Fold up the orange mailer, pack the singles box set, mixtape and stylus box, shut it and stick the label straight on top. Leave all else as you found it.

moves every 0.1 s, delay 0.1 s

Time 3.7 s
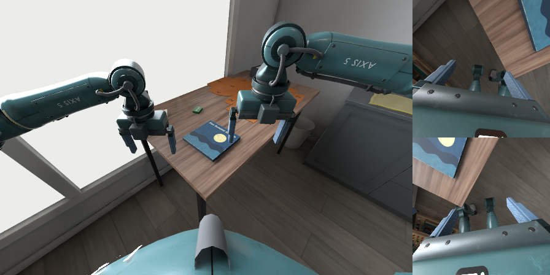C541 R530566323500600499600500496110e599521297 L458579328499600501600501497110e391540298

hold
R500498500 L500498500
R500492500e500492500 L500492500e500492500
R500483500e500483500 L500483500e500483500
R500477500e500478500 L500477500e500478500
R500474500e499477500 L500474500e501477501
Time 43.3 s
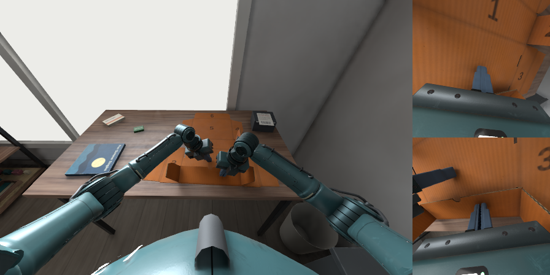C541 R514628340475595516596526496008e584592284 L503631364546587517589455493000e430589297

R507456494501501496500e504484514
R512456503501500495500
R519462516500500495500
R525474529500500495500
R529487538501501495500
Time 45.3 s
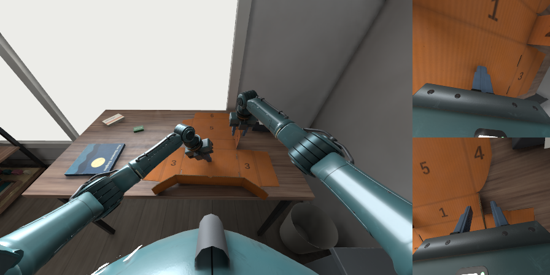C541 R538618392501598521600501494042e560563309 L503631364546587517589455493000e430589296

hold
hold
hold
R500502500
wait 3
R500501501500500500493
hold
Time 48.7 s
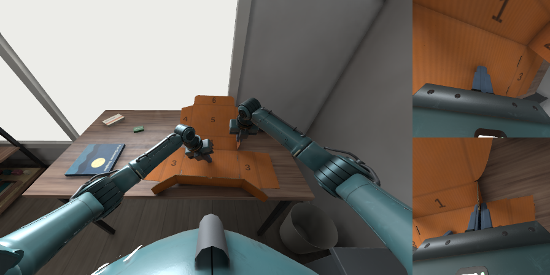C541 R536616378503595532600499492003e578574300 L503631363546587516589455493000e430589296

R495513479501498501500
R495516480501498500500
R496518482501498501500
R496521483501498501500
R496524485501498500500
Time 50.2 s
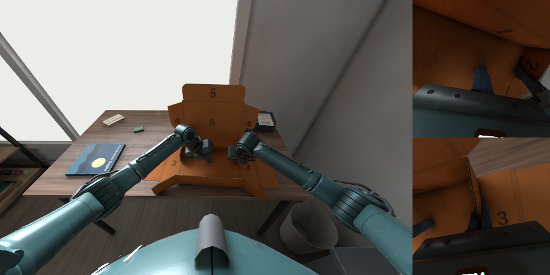C541 R535633362503591542600500492003e587587288 L503631364546587516589454493000e431590297

L499491494
L499471493498500503500
R500512500 L498453494499500503500
L491453490498501505500
L481462483497501508500
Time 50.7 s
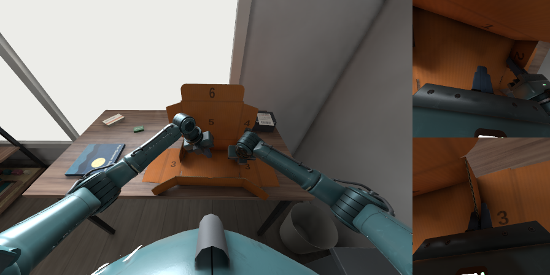C541 R534632363503591542600500493003e587586288 L502617359542589514591458494000e428587299

L471476475497501510500e477490502
L464489469496501510500
L460496466496502510500
L458498466496502510500
L457500466496501511500e462487489
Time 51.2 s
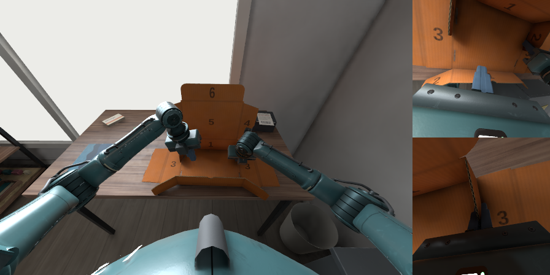C541 R534632363502591542600500493003e587586287 L484606343526596509596475493000e416583298

L458500466496501510500e456474492
L458501465496501510500e456471490
L460506466496501510500e465480486
L471520473496501510500e479495485
L482535481496501509500
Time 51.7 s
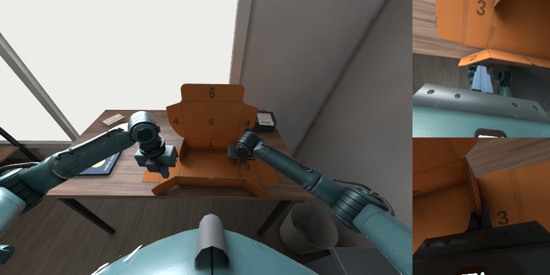C541 R534632363502591542600500493003e587586288 L464607326509599504599491493000e394573291

L491546491497501506500
L496547500
L493535509
L487521518
L483521529
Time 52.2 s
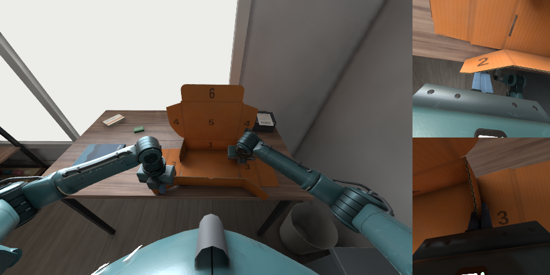C541 R534633363502591542600501493003e586587288 L458626324501600502600499491000e392577287

R500513500498499500500 L485521536
R500503502499500500500 L502498499500500500500
hold
hold
hold
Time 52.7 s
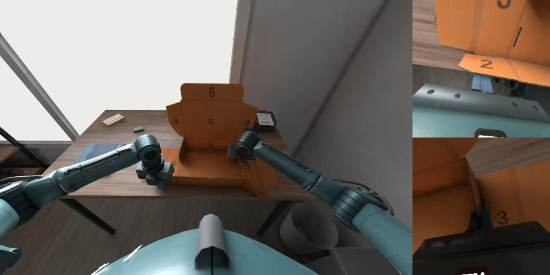C541 R534632363502591542600501493003e586586288 L455628327499600502600501492000e392577286

hold
R500504500 L499501501
R500505500 L498503501499499499500
R500507500 L497505502499498499500
R500508500 L496505502499498500500
R500509500 L497504502499498500500
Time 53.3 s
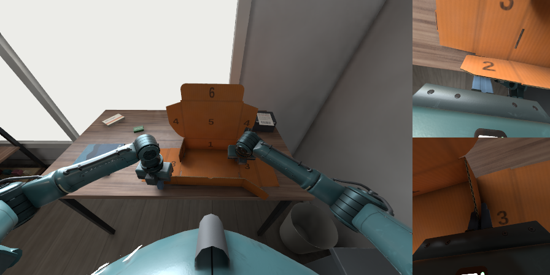C541 R534633363502591542600501493003e586586287 L455629327501600501600500493000e392577285

L499503501
hold
hold
hold
L500500502
L499500504
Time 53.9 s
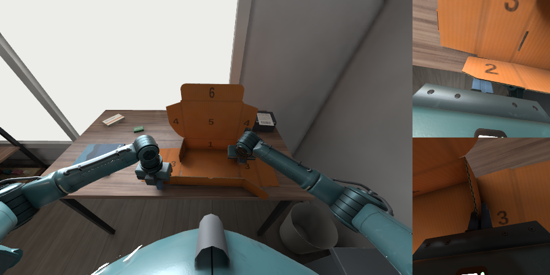C541 R534633363502591542600501493003e586586288 L454630328501600500600499495000e392577285

L499500506
L499501507
L499501507
L499501506
L500501506
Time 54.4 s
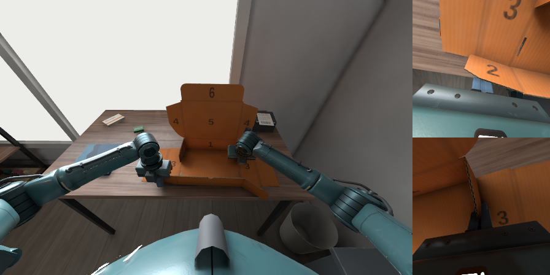C541 R534633363502591542600501493003e586586288 L453630331501600500600499495000e392577286

L500501506
L499501507
L499500507
L500500507
L501501506
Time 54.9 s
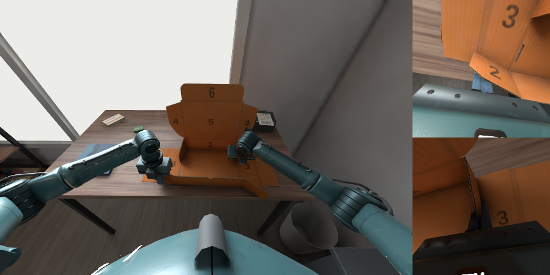C541 R534633363502591542600501493003e586586288 L453630333501600500600499495000e393577287

L501501506
L501501506
L501501507
L501501507
L501501506
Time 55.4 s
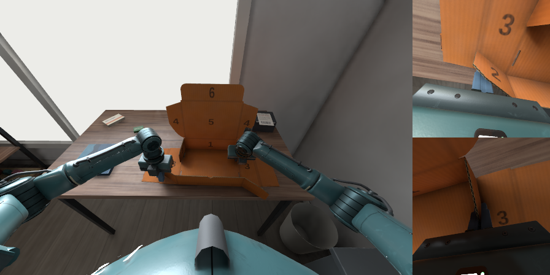C541 R534633363502591542600501493003e586586288 L454630337501600500600499495000e395577289

hold
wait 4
L501501502
hold
hold
hold
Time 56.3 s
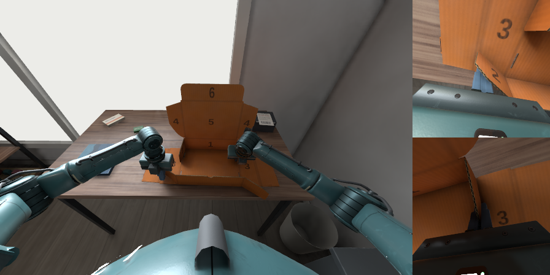C541 R534633363502591542600501493003e586586288 L454630338501600500600499495000e396577290

L503501507
L508501515
L515501523
L522501526
L528501522
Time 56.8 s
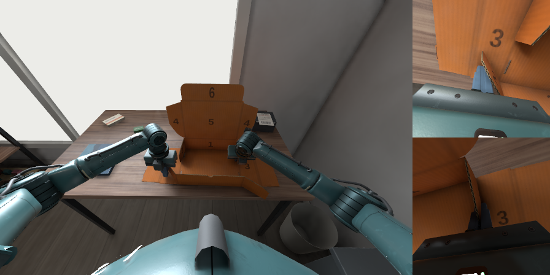C541 R534633363503591542600501493003e586586288 L458630344501600500600499495000e401577294

L533501516
L536501508e529499514
L537502499e526500510
L536501490501500500500
L533501483
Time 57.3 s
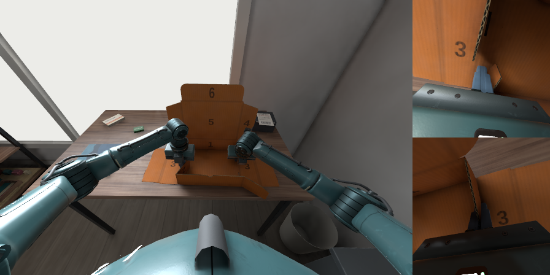C541 R534633363503591542600501493003e586587288 L476630350501600500600499495000e418578302

L526501477
L519501476
L510502485
L500502499
L486501517
